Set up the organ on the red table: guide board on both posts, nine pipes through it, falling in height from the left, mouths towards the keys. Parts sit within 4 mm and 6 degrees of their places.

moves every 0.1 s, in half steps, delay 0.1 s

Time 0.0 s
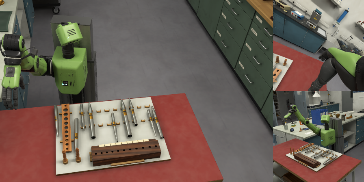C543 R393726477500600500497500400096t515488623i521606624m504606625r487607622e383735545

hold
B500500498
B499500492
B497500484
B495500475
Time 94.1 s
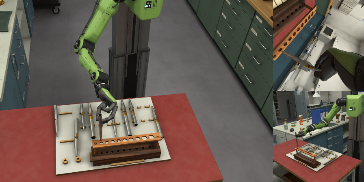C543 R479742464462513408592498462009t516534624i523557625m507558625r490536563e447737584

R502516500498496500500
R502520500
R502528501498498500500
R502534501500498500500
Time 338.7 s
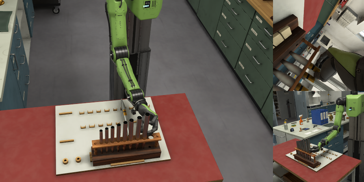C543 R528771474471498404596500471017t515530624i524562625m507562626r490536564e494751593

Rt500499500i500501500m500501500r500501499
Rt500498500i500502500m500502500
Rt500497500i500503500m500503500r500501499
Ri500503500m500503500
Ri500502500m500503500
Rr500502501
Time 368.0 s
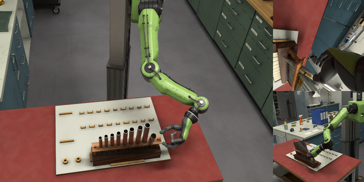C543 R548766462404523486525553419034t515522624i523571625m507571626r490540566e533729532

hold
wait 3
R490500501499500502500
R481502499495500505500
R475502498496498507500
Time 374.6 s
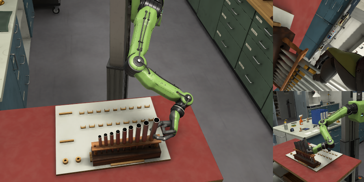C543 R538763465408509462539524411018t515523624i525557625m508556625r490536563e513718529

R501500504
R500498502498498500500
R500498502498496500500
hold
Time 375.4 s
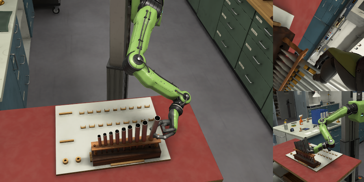C543 R538763466410508458543521412018t515523624i525557625m508556625r490536563e512716528

hold
hold
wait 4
R500498500500500498500
R500498500497500497500
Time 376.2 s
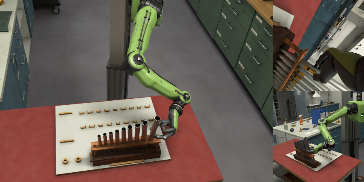C543 R538763466410508458543521412018t515523624i525557625m508556625r490536563e512716528

hold
R499500502498500499500
R499500502497500497500
R499500502497500495500
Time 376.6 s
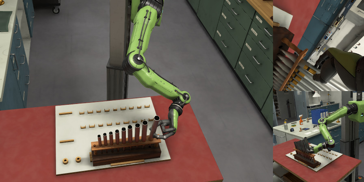C543 R538763466410509458543519412018t515523624i525556625m508556625r490536563e511715528

R499500504497502495500
R499500504497502495500
R499500502497500497500
R499500502
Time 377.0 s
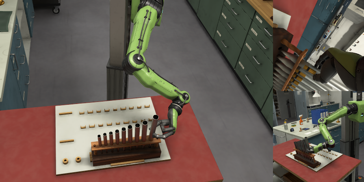C543 R537763466410511458543515411018t515523624i524556625m508556625r490536563e511715528

R500502502500498500500
hold
hold
hold
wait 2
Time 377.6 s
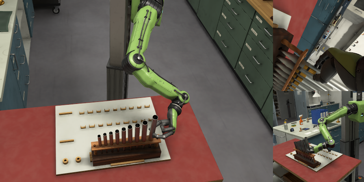C543 R537764466410511457544515411018t515523624i524556625m508556625r490536563e511714528

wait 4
R500500502500500498500
hold
R500498500500502498500
hold
hold
R498500500500502500500
hold
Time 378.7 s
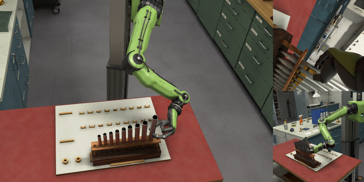C543 R537764466410512458543514411018t515523624i524556625m508557625r490536563e511715528

R500500500500502498500
R500500500500502498500
R500500500500502498500
hold
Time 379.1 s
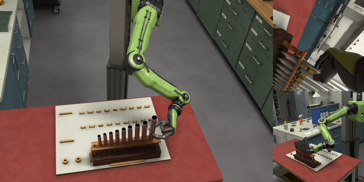C543 R537764466410512459542513410018t515523624i524556625m508557625r490536563e511715528

R500498502500502498500
R500500502
hold
R500502502500498500500
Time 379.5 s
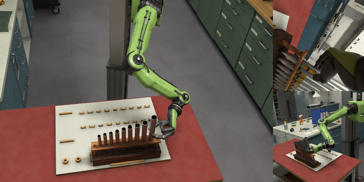C543 R537764466409513460541513410018t515523624i524556625m508557625r490536563e511716528

R500504502500496500500
R500504502500494500500
R501504504500494498500
R501506504500496498500
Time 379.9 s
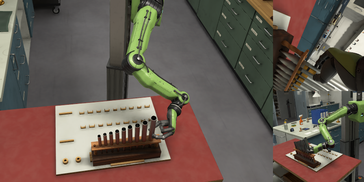C543 R537765466410513458543513411018t515523624i524556625m508557625r490536563e511715528

R501506504500496498500
R501506504500494500500
R500506502500494500500
R500504502500494498500
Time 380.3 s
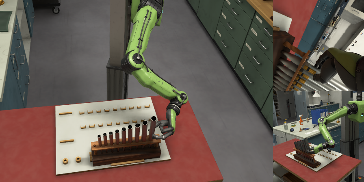C543 R537766467412514455547512413018t515523624i524556625m508557625r490536563e510714528

R501504504
R501502504500496500500
R500502502500496500500
R500502502
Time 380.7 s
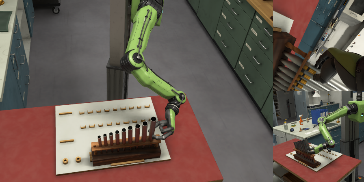C543 R537767467414514452550512414018t515523624i524556625m508557625r490536563e509713528

R500502502500498500500
hold
R500500502500498498500
hold
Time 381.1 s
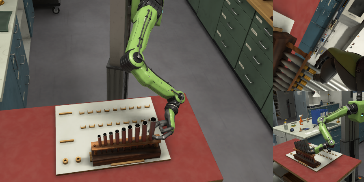C543 R537768467415514450552512415018t515523624i524556625m508557625r490536563e509712528

R500500502
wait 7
Rt501513497i499494498m499494497r500499501
Rt500501500i500499500m500499500r500500501
Rt500499500i500501500m500501500r500501500
R500500500t500498500i500503500m500503500r500501499
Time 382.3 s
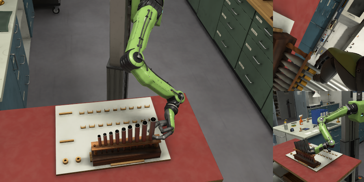C543 R537768467415515449552511416020t515522625i525557626m508557626r490536564e509711527

Rt500497500i500504500m500504500
Rt500495500i500510500m500510500r500501500
Rt500492500i499516500m500516500r500502502
Rt500496500m499513500r500503502
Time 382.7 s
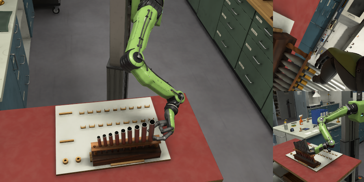C543 R537768467415515449552511416032t515518625i525565626m508565626r490537563e509711527

Rt500501500r500502502
hold
Rt500503500r500501501
hold
hold
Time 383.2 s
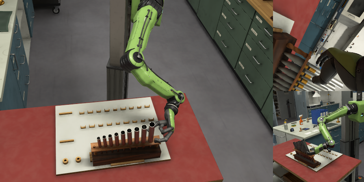C543 R537768467415515449552511416043t515517625i524575626m507576626r490540566e509711527

hold
R505498505
R514494513502498500500
R524488521
R535482524502498500500
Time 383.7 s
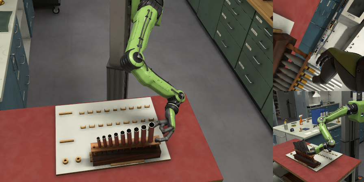C543 R538768468415515449553512416042t515518625i524575626m507576626r490540566e509712527

R542480528503498497500
R546484536504498491500
R548494543506500482500
R548506552508502475500
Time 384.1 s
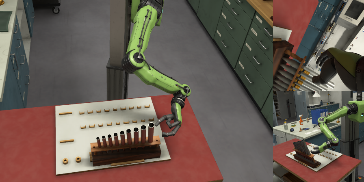C543 R545765473416518448554512417042t515518625i524575626m507576626r490540566e511713528

R550514559510504468500
R551516563512506466500
R551516563512506468500
R549516562513506470500
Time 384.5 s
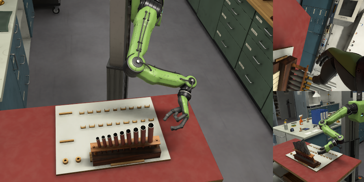C543 R558767486422541452554506416042t515518625i524575626m507576626r490540566e512722530

R544512559511506472500
R540510552510506475500
R532506543509504479500
R525504535507504486500
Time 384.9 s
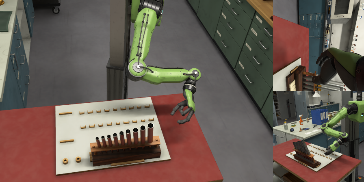C543 R568771499431560460551502414042t515518625i524575626m507576626r490540566e515731535

R517502525506504490500
hold
hold
hold
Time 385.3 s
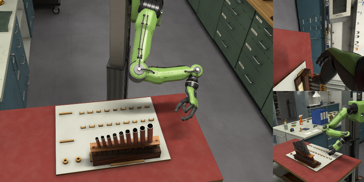C543 R572772504435567464550501413042t515518625i524575626m507576626r490540566e517735537

hold
hold
B500500496
B500500488
B500500476
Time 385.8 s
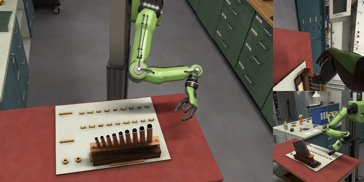C543 R572772504435567464549501413042t515518625i524575626m507576626r490540566e517735537

R498500500 B500500465
B500500456
R498500500 B500500448
R498500500 B500500441
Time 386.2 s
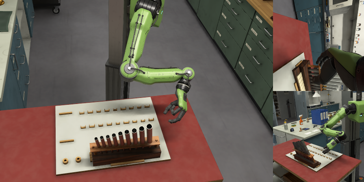C543 R555772499431567471539501408042t515518625i524575626m507576626r490540566e507735538

B500500434
B500500428
B500500423
R498500500 B500500420
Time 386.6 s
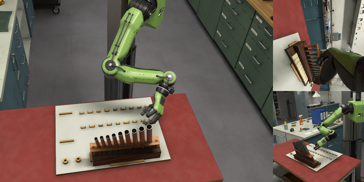C543 R523772495427567486520501402042t515518625i524575626m507576626r490540566e485735542

B500500418
B500500418
B500500418
B500500420
